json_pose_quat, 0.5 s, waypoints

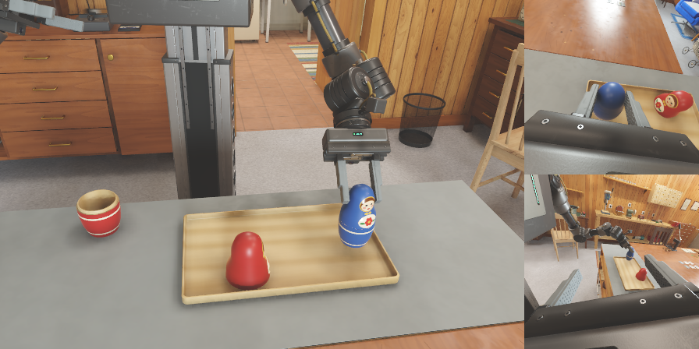R 378 -168 1109, 5 98 -17, 92 2 40, 110. L 609 398 879, 80 6 -60, 8 -100 0, 45. Camera 1201 239 1292, -84 -2 -54, -3 100 2
{"right": {"position": [0.378, -0.168, 1.109], "rotation": [0.337, -0.435, -0.629, -0.550], "gripper": 0.110}, "left": {"position": [0.609, 0.398, 0.879], "rotation": [0.018, -0.894, -0.036, -0.446], "gripper": 0.045}}

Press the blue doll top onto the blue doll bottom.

{"right": {"position": [0.377, -0.168, 1.109]}, "left": {"position": [0.591, 0.202, 0.927], "rotation": [-0.034, -0.891, 0.071, -0.446], "gripper": 0.035}}
